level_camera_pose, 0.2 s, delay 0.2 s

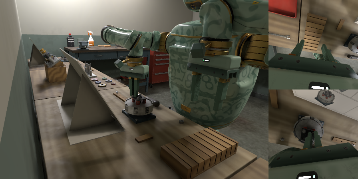R 5 242 690, 1 100 -1, -86 1 50, 9. L 190 164 420, -1 100 0, -52 0 86, 60. Base. Camera 342, 1 31 95, 100 -2 0
R501560423501600499414501550009 L547541355499600500448500586060 B500500500

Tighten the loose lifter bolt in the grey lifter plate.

R501560423501600499494501600000
